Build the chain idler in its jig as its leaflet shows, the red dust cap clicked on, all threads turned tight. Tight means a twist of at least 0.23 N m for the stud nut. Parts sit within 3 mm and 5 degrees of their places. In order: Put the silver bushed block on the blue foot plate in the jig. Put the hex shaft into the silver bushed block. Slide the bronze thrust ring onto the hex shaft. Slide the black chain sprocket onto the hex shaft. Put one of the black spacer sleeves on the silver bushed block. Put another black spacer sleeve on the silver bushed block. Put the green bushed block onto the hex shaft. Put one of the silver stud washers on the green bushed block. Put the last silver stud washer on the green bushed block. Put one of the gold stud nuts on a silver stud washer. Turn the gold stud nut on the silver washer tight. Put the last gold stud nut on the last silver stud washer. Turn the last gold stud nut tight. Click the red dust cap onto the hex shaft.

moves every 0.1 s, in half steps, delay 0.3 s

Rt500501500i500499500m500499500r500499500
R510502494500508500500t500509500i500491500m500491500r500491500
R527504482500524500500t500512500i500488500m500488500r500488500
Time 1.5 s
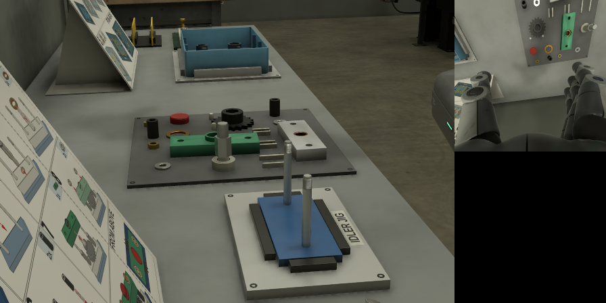C521 R474519535500600500488500401152t500408676i530590678m500590678r470590678e565450499

R543512470500532500500t500511499i500489499m500489499r500489499
R553528463499534501500t500508499i500490499m500490499r500490499
R558542459499534501500t500507500i500489500m500489500r500489500
R559546461499534499500t500506500i500488500m500488500r500488500
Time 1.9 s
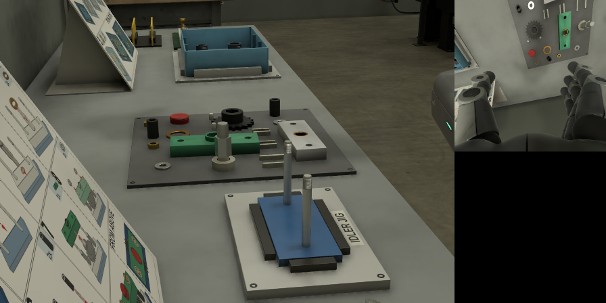C521 R479521531500600500474500404136t500419676i530578678m500578678r470578678e571447496

R558548459499534499500t500507500i500488500m500488500r500488500
R556550461500532500500t500507499i500488500m500488500r500488500
R556552461500532500500t500508499i500488500m500488500r500488500
R556552461497534500500t500509500i500488500m500488500r500488500
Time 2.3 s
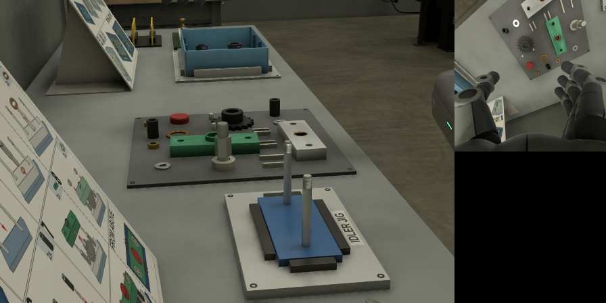C521 R492531523499600499449499414114t500426676i530564678m500564678r470564678e583442491

R555554462497534500500t500510500i500488500m500488500r500488500
R555554462500534500500t500511500i500488500m500488500r500488500
R555554462500532500500t500511500i500495500m500495500r500495500
R555554462499532501500t500511500i500496500m500496500r500496500
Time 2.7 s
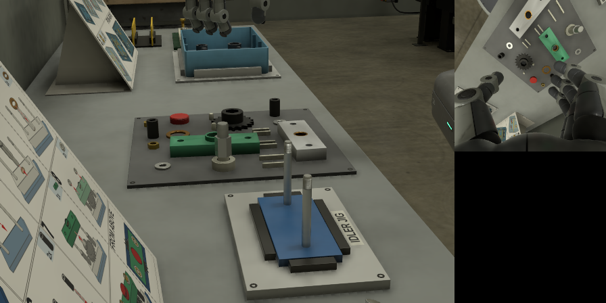C521 R504543514499600499429498430090t500436676i530550678m500550678r470550678e594440488

R553554463499534501500t500510500i500498500m500498500r500498500
R553556463500534500500t500511500
R549556465500534500500t500507499i500495499m500495499r500495499
R547556466499534501500t500503500i500499500m500499500r500499500
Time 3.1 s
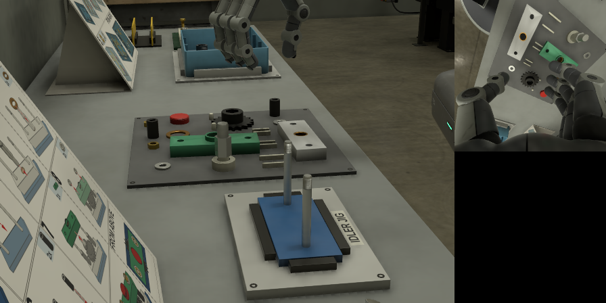C521 R516555506498600499413498451072t500448676i530543678m500543678r470543678e602439486

R540550473499532501500t500507499i500497500m500497500r500497500
R528542480499532501500t500502500i500501500m500501500r500501500
R515528490499524499500i500501500m500501500r500501500
R507512496499512499500
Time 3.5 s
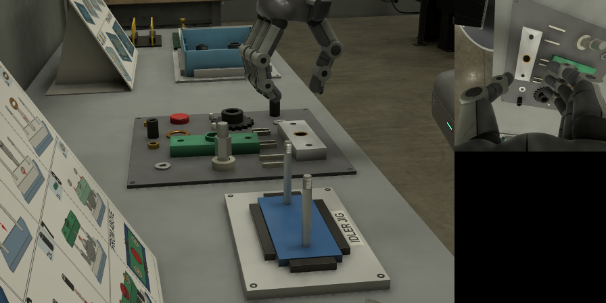C521 R526567499497600500403497475062t500455676i530540678m500540678r470540678e606439484

hold
hold
R499502499
R498514489
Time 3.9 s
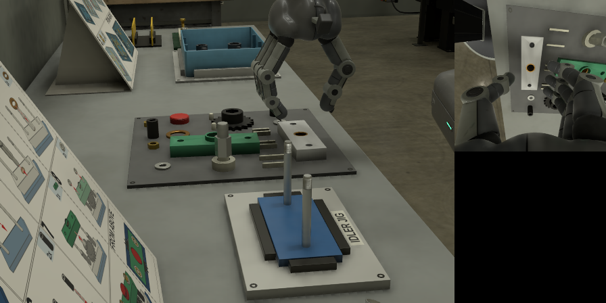C521 R528571497497600500401497486061t500457676i530541678m500541678r470541678e605439484

R498528480
R498542480
R499548487
R500540494
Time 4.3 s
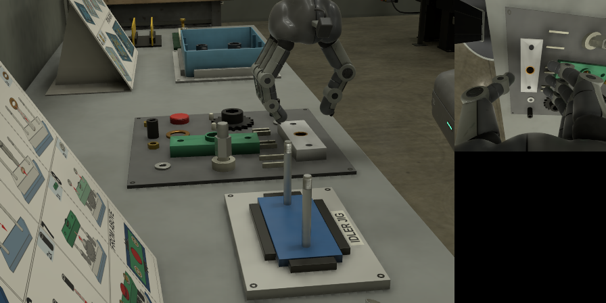C521 R528574495498600499401498486061t500457676i530541678m500541678r470541678e602439485

R500526497
R501512499
hold
hold
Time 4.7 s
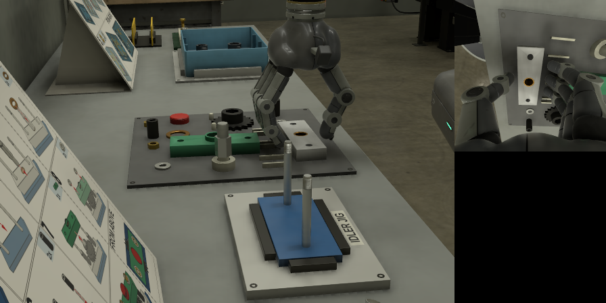C521 R528583493498600499401498486061t500457676i530541678m500541678r470541678e595440486

Rt500505500i500495500m500496500r500496500
hold
hold
Rt500505500i500495500m500496500r500496500
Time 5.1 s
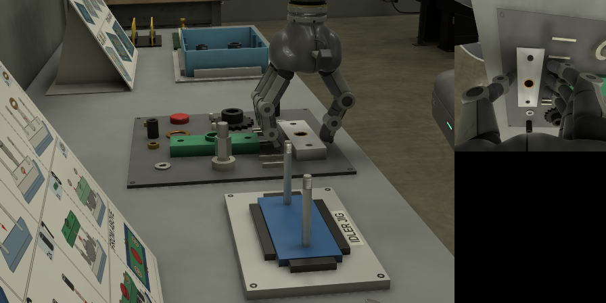C521 R528583493497600500401497486060t500457676i530540678m500541678r470541678e595440486

Rt500505500i500495500m500496500r500496500
Rt500500501m500496500r500496500
Rt500499500i500495500m500496500r500496500
R499500501m500496500r500496500
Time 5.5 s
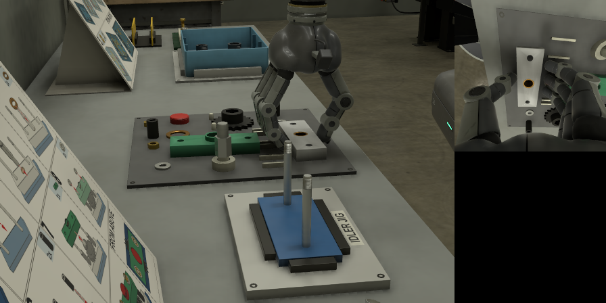C521 R528583493497600500401497486051t500462676i530534678m500537678r470537678e595440486

Ri500501500m500496500r500496500
Ri500501500m500496501r500496501
Rm500496501r500496501
Rt500501500m500501500r500501500
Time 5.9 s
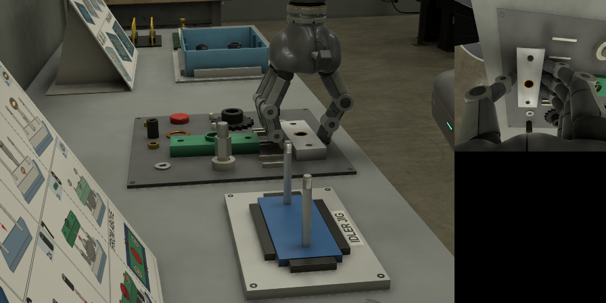C521 R528583493497600499401497486047t500461676i530532678m500532678r470532678e594440486

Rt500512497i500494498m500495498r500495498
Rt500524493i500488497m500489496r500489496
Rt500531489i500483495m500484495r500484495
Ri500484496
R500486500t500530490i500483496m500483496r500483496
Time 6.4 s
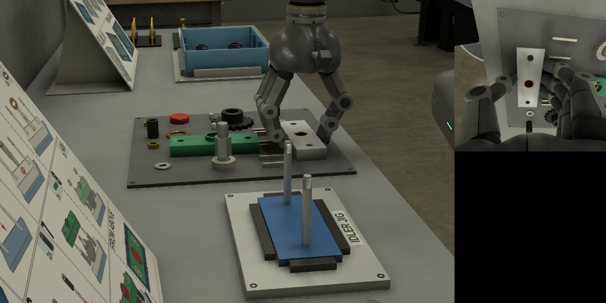C521 R528584493498600499401497486042t500465675i530531677m500530678r470530677e594440486

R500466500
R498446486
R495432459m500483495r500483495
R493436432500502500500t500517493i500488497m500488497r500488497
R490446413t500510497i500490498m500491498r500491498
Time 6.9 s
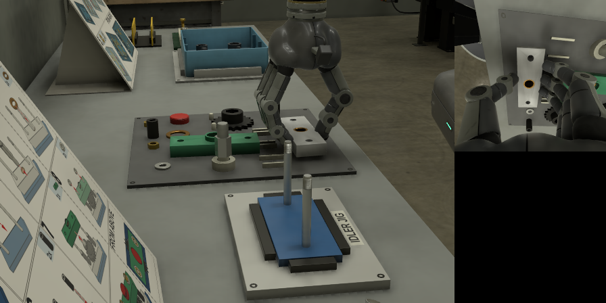C521 R528579493497600499401497486027t500474673i530525676m500525677r470524677e601440485

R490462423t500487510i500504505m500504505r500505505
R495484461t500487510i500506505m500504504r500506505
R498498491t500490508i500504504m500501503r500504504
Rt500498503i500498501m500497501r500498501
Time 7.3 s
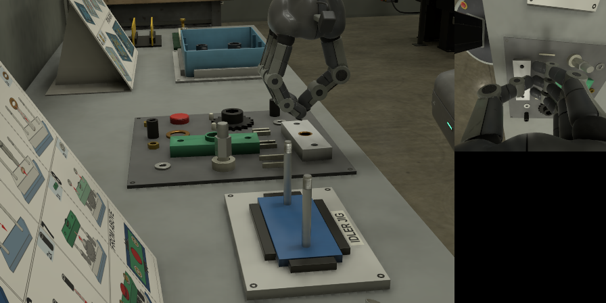C521 R526566477497600500401497487000t500495666i530508673m500513674r470508673e609439483

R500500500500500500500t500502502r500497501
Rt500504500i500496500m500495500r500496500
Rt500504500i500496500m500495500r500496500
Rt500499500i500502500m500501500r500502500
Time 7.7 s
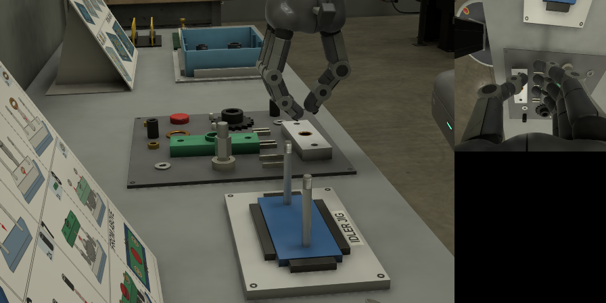C521 R525565475497600500401497487007t500484675i530513678m500514678r470513678e609439483

R503502521t500489500i500512500m500511500r500512500
R508506549500498497500t500480500i500520500m500519500r500520500
R513522572500496497500t500474500i500525500m500520500r500525500
R515540583500496497500m500519500
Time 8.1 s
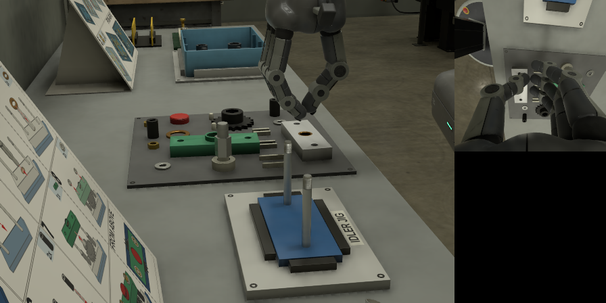C521 R526565475497600500401497487002t500486676i530511678m500511678r470512678e609439483

R511548573t500488500i500511500
R510546553501498499500
R505530530501498499500
hold
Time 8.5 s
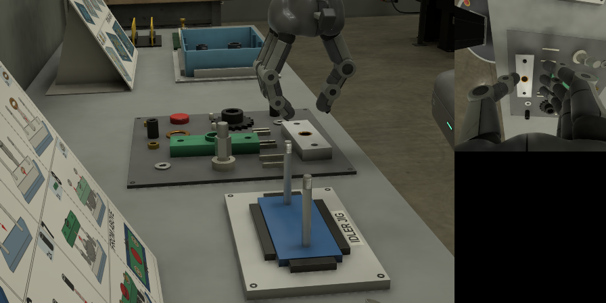C521 R528571491499600499401499485049t500462676i530536678m500534678r470537678e604439484

hold
hold
R500516503
R500532508
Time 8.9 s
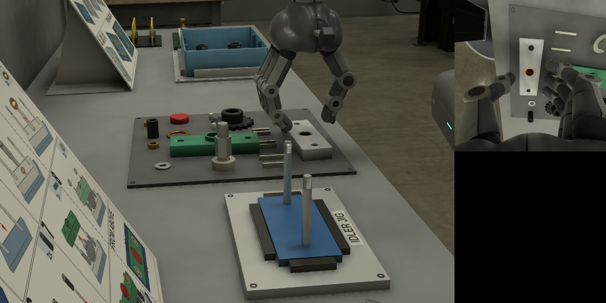C521 R529576496500600499401500484056t500459676i530539678m500539678r470539678e601440485

R498536507
R500530503500502500500
R500518500
R500506500
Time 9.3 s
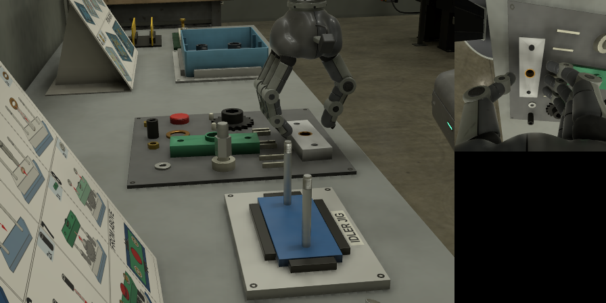C521 R529581497500600500401500484056t500459676i530539678m500539678r470539678e596440486

hold
hold
Rt500505500i500496500m500496500r500496500
Ri500495500m500495500r500495500
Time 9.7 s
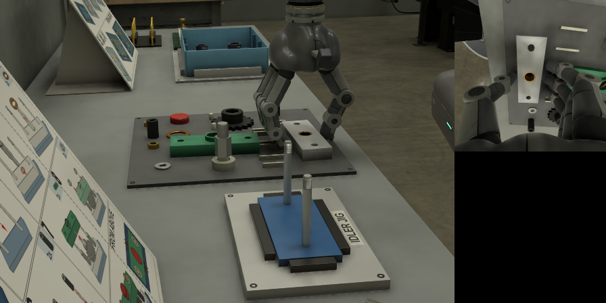C521 R529584497500600500401500485056t500459676i530539678m500539678r470539678e593440487

Rt500505500m500495500r500495500
Rt500506500i500495500m500495500r500495500
Rt500506500i500496500m500495500r500495500
Rt500500499i500496500m500495500r500495500
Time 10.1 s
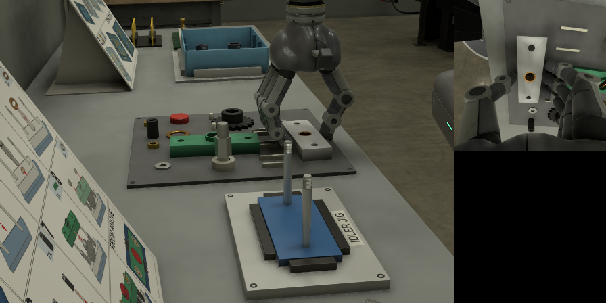C521 R529584497500600500401500485049t500462676i530535678m500535678r470535678e593440487

Rt500507498i500498499m500497499r500497499
Rt500519494i500492498m500491497r500492498
Rt500531489i500487496m500486495r500487496
Rt500533488i500485496m500484496r500485496
R500496500i500484496m500483495r500484495
R500476500
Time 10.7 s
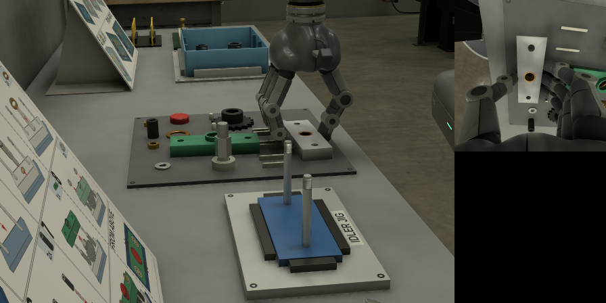C521 R529584497500600500401500485043t500465676i530532678m500531678r470531678e593440487

R500454497r500483495
R497434479
R493422456
R489428430
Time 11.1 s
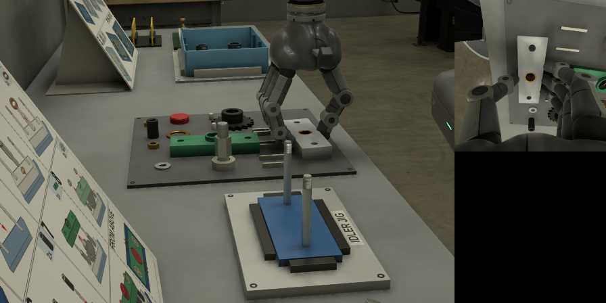C521 R529581497500600500401500485041t500467675i530532678m500532678r470532678e598440486

R487444413500502500500
R485458401
R483462397499502499500
R485468396
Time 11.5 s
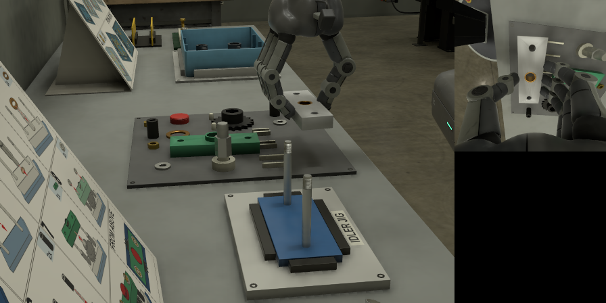C521 R528566486499600500401500485041t500467675i530532678m500532678r470532678e609439483

R485472396500502500500
R485476396499502501500
R486478394
R486482394497502500500
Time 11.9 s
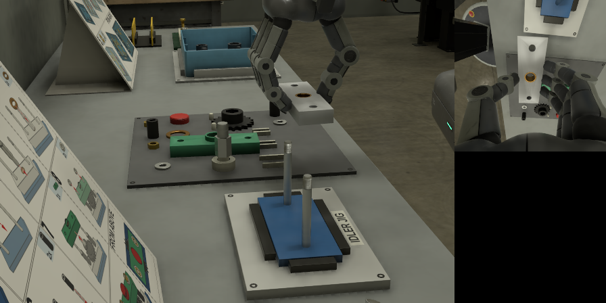C521 R524558464500600501401500486041t500467675i530532678m500532678r470532678e607439482

R484486394
R485490396
R486494403
R489502421499502501500
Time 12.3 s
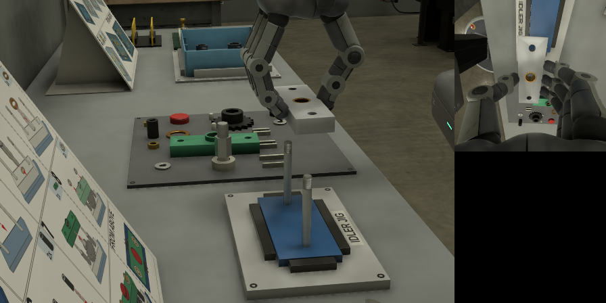C521 R521554440500600501401500488041t500467675i530532678m500532678r470532678e598440479

R492510446
R497506473
hold
hold
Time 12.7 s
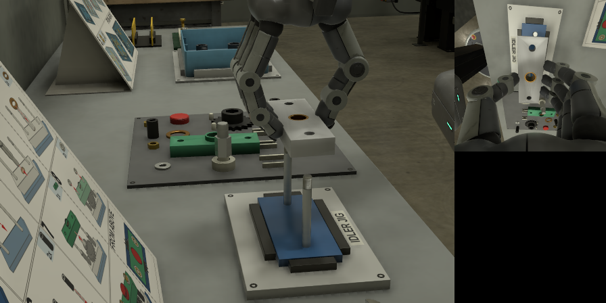C521 R518554421500600501401500489041t500467675i530532678m500532678r470532678e587442475

hold
R499512501496500501500
R499522501494502502500
R500522503
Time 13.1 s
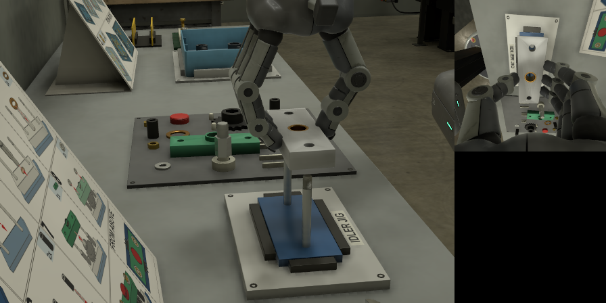C521 R518555419499600500401499489041t500467675i530532678m500532678r470532678e587442475

R501518501
R500528500
R500540500
R500546500
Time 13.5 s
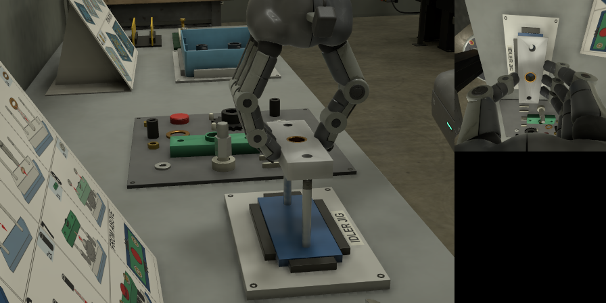C521 R518559419498600498401498490041t500467675i530532678m500532678r470532678e585442475

R500550500
R500550500
R500546500
R501536501
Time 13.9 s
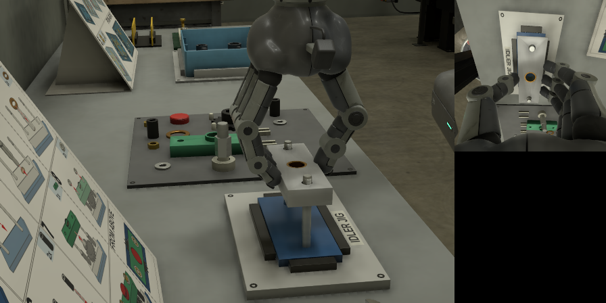C521 R518569419498600498401498490041t500467675i530532678m500532678r470532678e579444473

R500526500
R500514500
hold
hold
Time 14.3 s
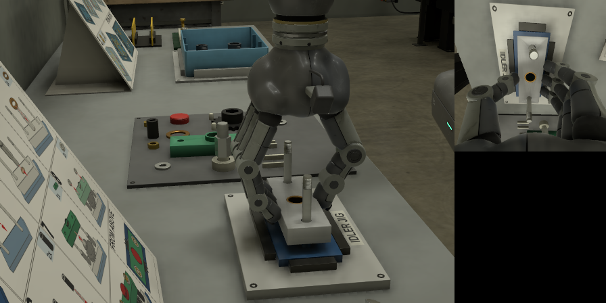C521 R518579419498600498401498490041t500467675i530532678m500532678r470532678e574446472

R500502500t500516496i500491498m500491498r500491498
Rt500499500i500499500m500499500r500499500
R500500500t500498500i500501500m500501500r500501500
R500496500t500498500i500503500m500503500r500503500
R501482501t500497500i500504500m500504500r500504500
R501464501t500495500i500506500m500506500r500506500
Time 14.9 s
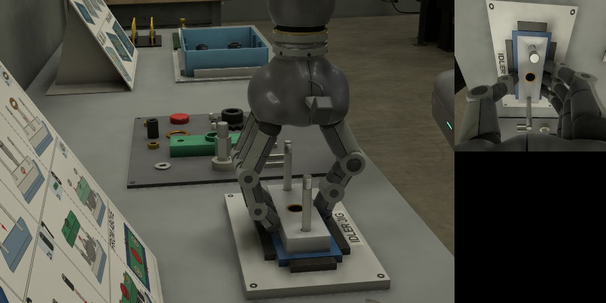C521 R518580419498600498401498490045t500464676i530533678m500533678r470532678e573446471

R500438500501500499500t500495500
R499418499503500497500
R500416500503500497500
R501426501503500497500
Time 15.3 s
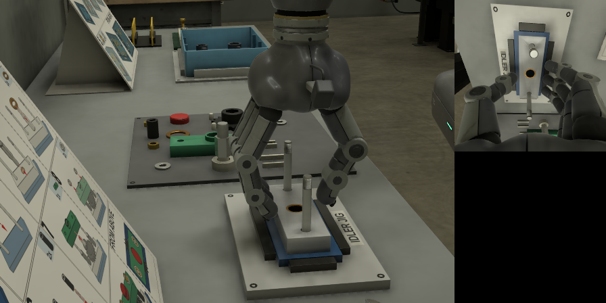C521 R518572419498600498401498490054t500460676i530538678m500538678r470538678e579444473

R500456500
hold
hold
hold
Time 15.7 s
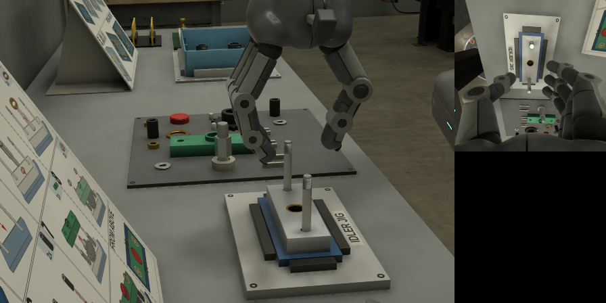C521 R518557419499600499401499490057t500459676i530539678m500539678r470539678e586442475

Ri500501500r500501500
Rt500492503i500512502m500508502r500512502
Rt500475505i500536502m500524504r500537502
Rt500460503i500565491m500536502r500565491
Rt500457498i500570477m500538499r500570477
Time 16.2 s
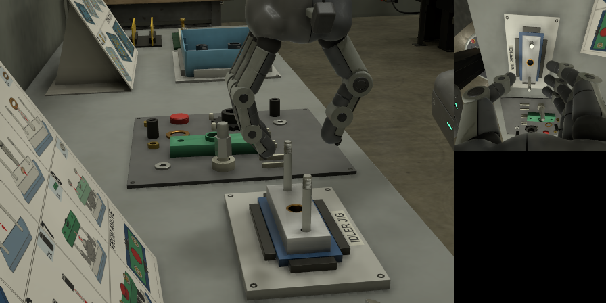C521 R518557419500600500401500490057t500459676i530540678m500539678r470540678e585442475

Rt500471496i500547478m500529496r500547478
Rt500485496i500521486
Rt500493497i500508494r500508494
Ri500504497r500504497
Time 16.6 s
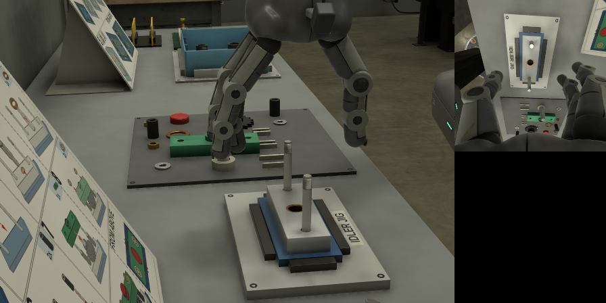C521 R518557419500600500401500490139t500418679i530610668m500580681r470610667e585442475

R498498504t500501499m500497500
R489486526t500511500m500489500
R480476553500502500500m500489500
R470482578t500510499m500490499
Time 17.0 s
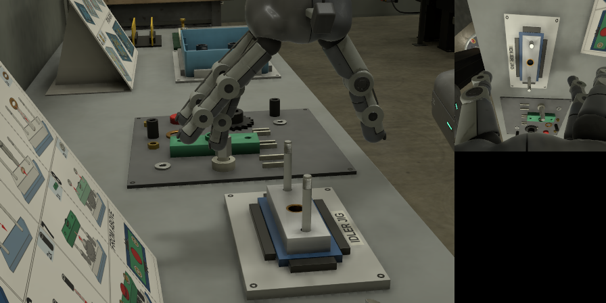C521 R518557419500600500401500490152t500409676i530624657m500590678r470625657e586442475

R462494593500502500500t500508499m500490499
R459504598t500507499m500490499
R460508600501502499500t500506500m500489500
R460514600501504499500t500507500m500488500
